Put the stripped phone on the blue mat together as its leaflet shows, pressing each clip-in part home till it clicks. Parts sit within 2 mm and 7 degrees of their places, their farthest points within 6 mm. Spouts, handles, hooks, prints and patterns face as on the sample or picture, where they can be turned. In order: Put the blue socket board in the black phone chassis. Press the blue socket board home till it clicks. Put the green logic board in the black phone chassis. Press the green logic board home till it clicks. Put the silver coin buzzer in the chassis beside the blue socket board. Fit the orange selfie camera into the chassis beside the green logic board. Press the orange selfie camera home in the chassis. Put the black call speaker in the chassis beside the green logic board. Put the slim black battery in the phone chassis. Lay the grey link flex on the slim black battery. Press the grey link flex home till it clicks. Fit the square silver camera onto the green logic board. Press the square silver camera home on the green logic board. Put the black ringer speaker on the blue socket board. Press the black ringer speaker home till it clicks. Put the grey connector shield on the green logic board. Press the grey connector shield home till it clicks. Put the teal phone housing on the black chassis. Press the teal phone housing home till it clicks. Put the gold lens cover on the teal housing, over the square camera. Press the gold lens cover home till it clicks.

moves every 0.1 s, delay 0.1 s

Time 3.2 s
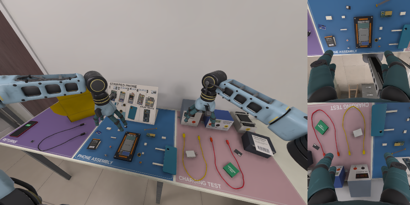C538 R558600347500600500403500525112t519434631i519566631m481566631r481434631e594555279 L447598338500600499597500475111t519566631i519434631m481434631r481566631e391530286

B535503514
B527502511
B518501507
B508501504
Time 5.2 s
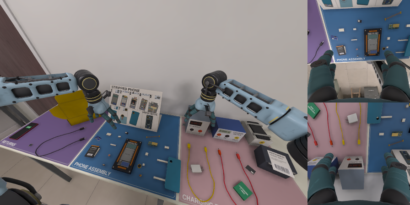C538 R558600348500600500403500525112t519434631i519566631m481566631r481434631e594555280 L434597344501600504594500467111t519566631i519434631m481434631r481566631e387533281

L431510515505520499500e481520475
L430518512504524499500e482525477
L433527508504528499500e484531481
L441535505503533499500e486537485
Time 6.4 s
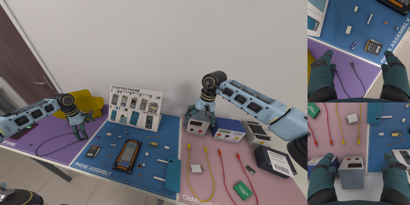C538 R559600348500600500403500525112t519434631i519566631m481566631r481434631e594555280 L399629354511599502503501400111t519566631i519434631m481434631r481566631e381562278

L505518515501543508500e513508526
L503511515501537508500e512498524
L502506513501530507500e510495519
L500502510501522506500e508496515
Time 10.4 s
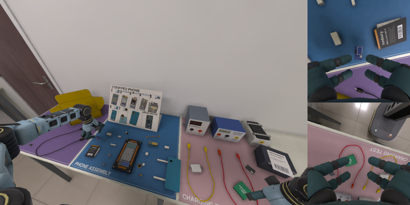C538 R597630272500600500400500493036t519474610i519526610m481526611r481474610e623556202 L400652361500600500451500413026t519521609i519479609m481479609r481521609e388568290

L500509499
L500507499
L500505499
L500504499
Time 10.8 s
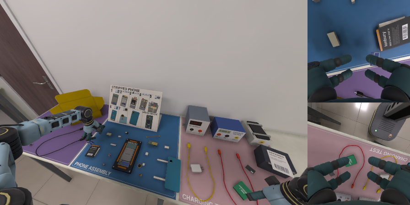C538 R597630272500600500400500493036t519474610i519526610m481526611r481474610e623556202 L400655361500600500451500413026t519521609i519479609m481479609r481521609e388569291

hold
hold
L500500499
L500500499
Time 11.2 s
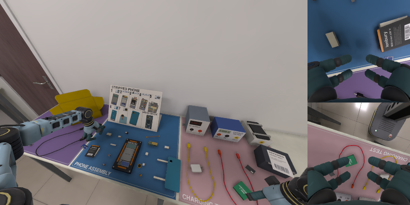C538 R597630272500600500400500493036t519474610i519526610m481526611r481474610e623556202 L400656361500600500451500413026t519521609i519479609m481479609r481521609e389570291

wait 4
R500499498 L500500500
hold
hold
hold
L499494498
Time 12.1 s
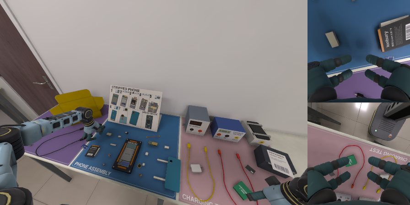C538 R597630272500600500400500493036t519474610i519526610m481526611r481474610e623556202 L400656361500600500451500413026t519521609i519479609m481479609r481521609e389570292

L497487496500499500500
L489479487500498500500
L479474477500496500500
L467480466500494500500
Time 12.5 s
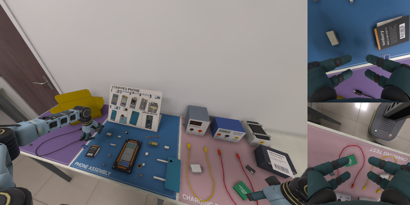C538 R597630271500600500400500493036t519474610i519526610m481526611r481474610e623556202 L397651358500600500452500412026t519521609i519479609m481479609r481521609e386567288

L460490459500493500500
L462506461500493500500
R500500499 L470518469
L482521480
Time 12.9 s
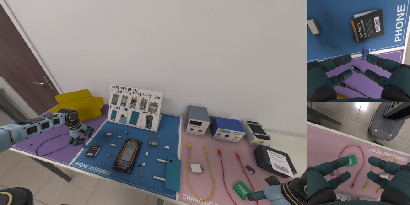C538 R597629272500600500400500493036t519474610i519526610m481526611r481474610e624556202 L386651347500600501459501409026t519521609i519479609m481479609r481521609e380563278

L491519489
L496512495
hold
hold
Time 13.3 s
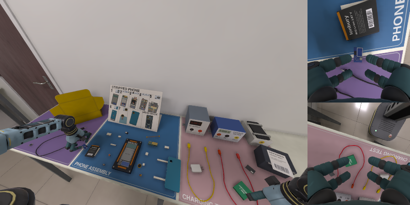C538 R597630272500600500400500493036t519474610i519526610m481526611r481474610e623556202 L384656345500600500459500409026t519521609i519479609m481479609r481521609e380563277

hold
hold
hold
L502507500500501501500
L504514501500502501500
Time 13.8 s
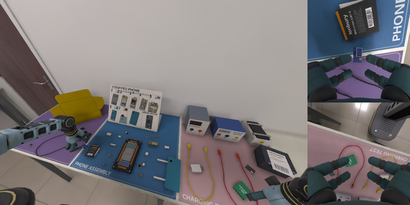C538 R597630272500600500400500493036t519474610i519526610m481526611r481474610e623556202 L384656345500600500459500409026t519521609i519479609m481479609r481521609e380563278

L504519501
L502520500
L501517499500501500500
L500513499
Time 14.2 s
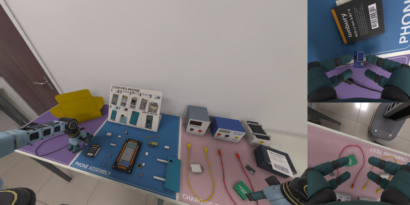C538 R597630272500600500400500493036t519474610i519526610m481526611r481474610e623556202 L385663345499600500458500409026t519521609i519479609m481479609r481521609e382566280

L500508499
L500504499500500500500
hold
hold
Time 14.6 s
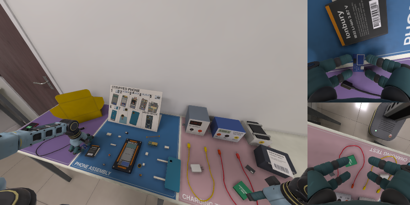C538 R597630272500600500400500493036t519474610i519526610m481526611r481474610e623556202 L384664345500600500457500410025t519521609i519479609m481479609r481521609e382567282

hold
Lt500495500i500505500m500505500r500495500
hold
Lt500495500i500505500m500505500r500495500
Lt500495500i500505500m500505500r500495500
Lt500495500m500505500r500495500
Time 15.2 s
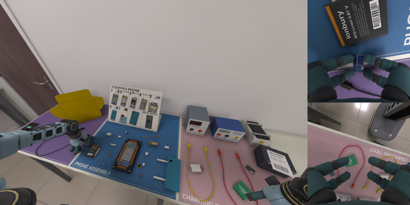C538 R597630272500600500400500493036t519474610i519526610m481526611r481474610e623556202 L385664345499600500457500409015t519515609i519484608m481484609r481516609e382567282

Lt500496501i500504501m500504501r500495501
Lt500499499i500501499m500501499r500499499
Lt500498498i500504497m500504497r500497497
L500499500t500498497m500505496r500496496
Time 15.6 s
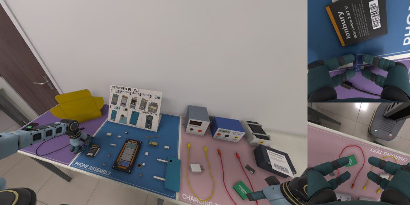C538 R597630272500600500400500493036t519474610i519526610m481526611r481474610e623556202 L384664345499600500457500409013t519514609i519485609m481485610r481514610e382567282

L501493499r500496497
L508480496500499500500
L520464491
L538456485500497500500
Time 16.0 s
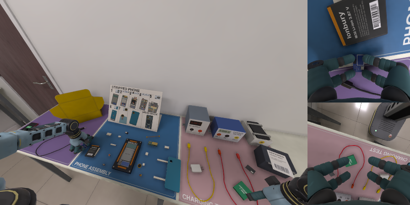C538 R597630271500600500400500493036t519474610i519526610m481526611r481474610e624556202 L386661344499600500458500409013t519514609i519485609m481485609r481514609e381565279

L557457478500496500500
L571467473500494500500
L579480470500494500500
L583490468500493499500
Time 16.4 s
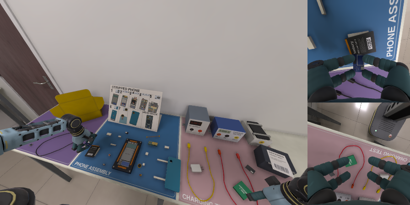C538 R597630272500600500400500493036t519474610i519526610m481526611r481474610e623556202 L402650339499600500462500408013t519514609i519485609m481485609r481514609e379560275

L585497467500493499500
L586499467500493499500
L585499466500493499500e514515529
L584500467500494499500
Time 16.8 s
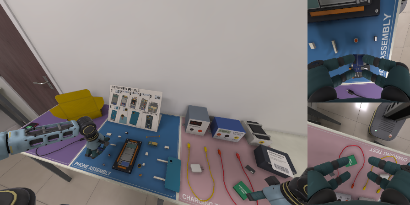C538 R597630272500600500400500493036t519474610i519526610m481526611r481474610e623556202 L428648329499600501469500405013t519514609i519485609m481485609r481514609e381564279

L580502469500494499500
L569509473500495499500
L553519479500496499500
L534525485
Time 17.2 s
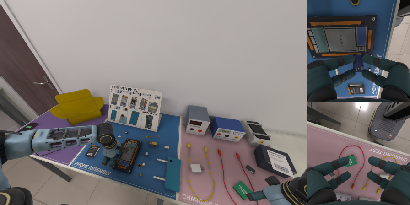C538 R597629272500600500400500493036t519474610i519526610m481526611r481474610e623556202 L452650321499600501475500403013t519514609i519485609m481485609r481514609e388570291

L518524491
L507517496
L502510498
hold
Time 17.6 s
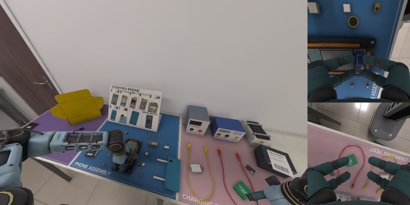C538 R597629272500600500400500493036t519474610i519526610m481526611r481474610e623556202 L458656318499600500476500403013t519514609i519485609m481485609r481514609e391574294

hold
hold
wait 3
L499500499
hold
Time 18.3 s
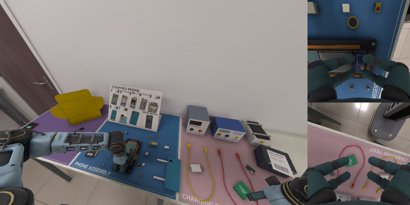C538 R597629272500600500400500493036t519474610i519526610m481526611r481474610e623556202 L458657318500600500476500403013t519514609i519485609m481485609r481514609e391574294

hold
L500501498500499500500
L500502497499499500500
L500503497
L500504498
L500504499
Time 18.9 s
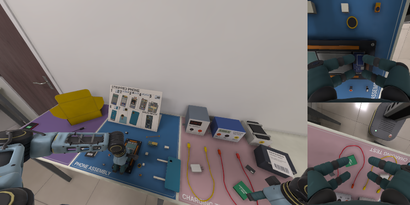C538 R597629272500600500400500493036t519474610i519526610m481526611r481474610e623556202 L458658317500600500477500403013t519514609i519485609m481485609r481514609e391574294

L500504499
L500503499
L500502499
hold
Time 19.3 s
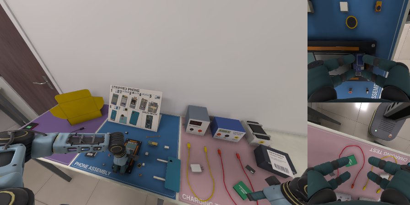C538 R597629272500600500400500493036t519474610i519526610m481526611r481474610e623556202 L458659317500600499477499403013t519514609i519485609m481485609r481514609e392575294

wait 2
Lt500499500i500502499m500502499r500498499
L499499499t500501500i500501500m500499500r500499500
L499497499t500502500i500498500m500498500r500502500
L499495499t500503500i500496500m500496500r500504500
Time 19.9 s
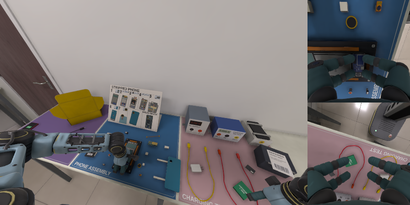C538 R597629272500600500400500493036t519474610i519526610m481526611r481474610e623556202 L458659317500600499477499403013t519515609i519485609m481485609r481514609e392575294

L500493499t500503500i500497500m500497500
L500491499i500498500
hold
L499495499
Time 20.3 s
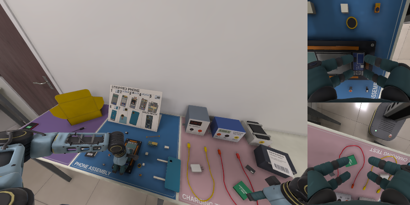C538 R597629272500600500400500493036t519474610i519526610m481526611r481474610e623556202 L458657317500600500477500403020t519518609i519482609m481482609r481518609e391574294

hold
hold
hold
L499501500501501500500t500495500i500505500m500505500r500495500
L499502501
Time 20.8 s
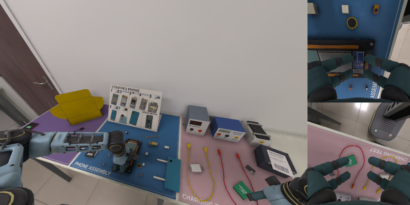C538 R597629272500600500400500493036t519474610i519526610m481526611r481474610e623556202 L458656317500600500477499403020t519518609i519482609m481482609r481518609e391574293

L499503500t500495500i500505500m500505500r500495500
L499504500t500495500i500505500m500505500r500495500
L499504499t500495500i500505500m500505500r500495500
L499504499t500495500i500505500m500505500r500495500
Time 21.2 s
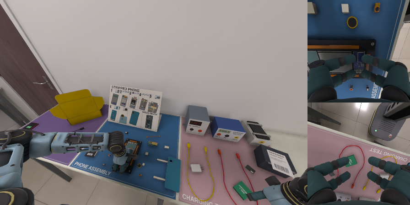C538 R597629272500600500400500493036t519474610i519526610m481526611r481474610e623556202 L458658317500600500476500403007t519511609i519488609m481488609r481512609e391574293

L499503499t500495500i500505500m500505500r500495500
L499504499t500495500i500505500m500505500r500495500
L499505500t500500499i500501499m500501499r500499499
L500507500t500498499i500503498m500503498r500497498
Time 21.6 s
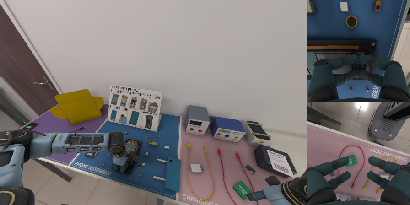C538 R597629272500600500400500493036t519474610i519526610m481526611r481474610e623556202 L458659317500600500476500403000t519506609i519493610m481493609r481507609e391575294

L500509500i500503498
L500510499
L499513499t500496498i500506497m500505497r500495497
L499516499t500495497i500509495m500508495r500492495
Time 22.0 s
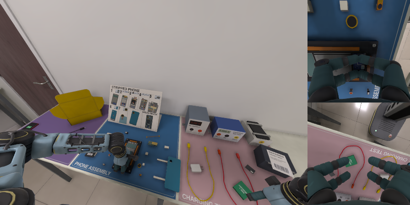C538 R597630272500600500400500493036t519474610i519526610m481526611r481474610e623556203 L458660318500600501476501403000t519505608i519494607m481494608r481506608e392575294

L499517499t500495497i500509495m500509495r500492495
L499515500m500508496
L498510500499500500500
L498504500i500508497
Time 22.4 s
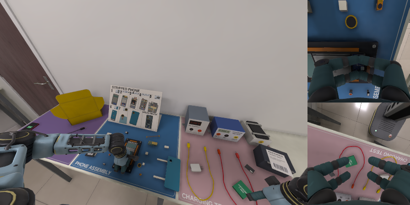C537 R597630272500600501400500493036t519474610i519526610m481526611r481474610e623556204 L458661319500600501476501403000t519505606i519495605m481495605r481505605e392576295

L498499500
L498494500
L498491499
L499489499
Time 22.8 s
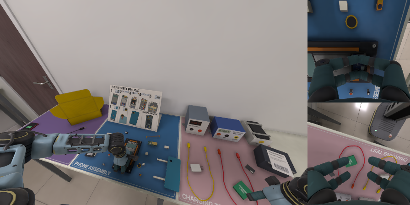C538 R597629272500600500400500493036t519474610i519526610m481526611r481474610e623556202 L458660318500600500476500403000t519505608i519495608m481495607r481506607e391575293

Li500508494
hold
hold
hold
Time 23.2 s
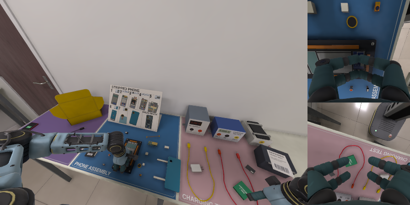C538 R597629272500600500400500493036t519474610i519526610m481526611r481474610e623556202 L458657318500600500476500403000t519505608i519495608m481495608r481506608e391574293

hold
Lr500492494
L499498499
L500494499t500501498i500501497m500501497r500499497
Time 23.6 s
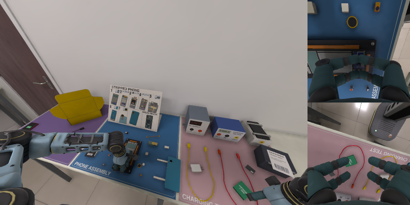C538 R597629272500600500400500493036t519474610i519526610m481526611r481474610e623556202 L458657317500600500476500403000t519505608i519495608m481495608r481506608e391574293

L502487501t500512500i500490500m500489500r500510500
L511478509t500515500i500482501m500482501r500518501
L522472518t500516502i500483502m500483502r500517502
L538476531t500509501r500511501e530502531
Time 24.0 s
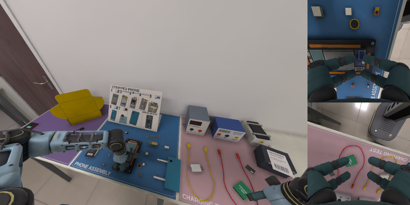C538 R597629272500600500400500493036t519474610i519526610m481526611r481474610e623556202 L461652320500600500476500403023t519520608i519481609m481481609r481520609e392574295

L551483542
L561492549500499500500m500499500r500501500
L565496553
L565498552t500499500i500501500r500499500
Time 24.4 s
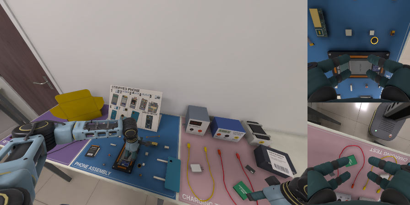C538 R597630272500600500400500493036t519474610i519526610m481526611r481474610e623556202 L477649334499600500477499403031t519524609i519476609m481476609r481524609e407577307

L562500549
L551507540
L538513530
L523517518
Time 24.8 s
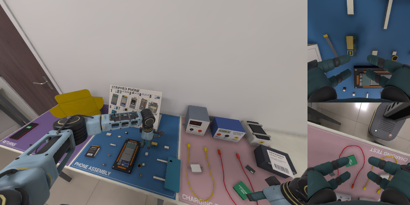C538 R597630271500600500400500493036t519474610i519526610m481526611r481474610e623556202 L494650347499600499477499403030t519523609i519477609m481476609r481523609e426580314

L511517509
L503513503
hold
hold
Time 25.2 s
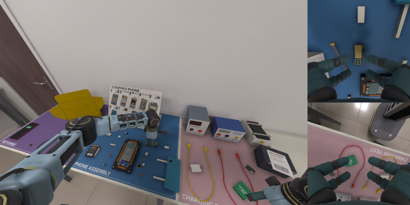C538 R597630271500600500400500493036t519474610i519526610m481526611r481474610e623556202 L497654350500600500477500403029t519523609i519477609m481476609r481523609e431582315

hold
L499500499500499500500
hold
hold
L499506498
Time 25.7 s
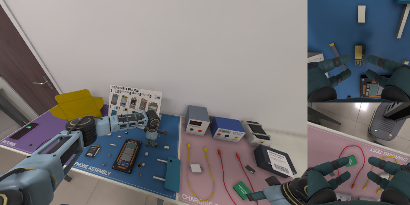C538 R597630271500600500400500493036t519474610i519526610m481526611r481474610e623556202 L497655350500600500478500403029t519523609i519477609m481476609r481523609e431582314

L499513496500501500500e504503500
L499519496
L499519497
L499517498
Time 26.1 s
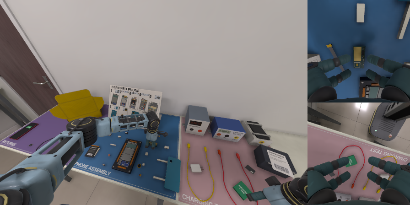C538 R597630271500600500400500493036t519474610i519526610m481526611r481474610e623556202 L497658349500600500477500403029t519523609i519477609m481476609r481523609e432583314

L499513499
hold
hold
hold
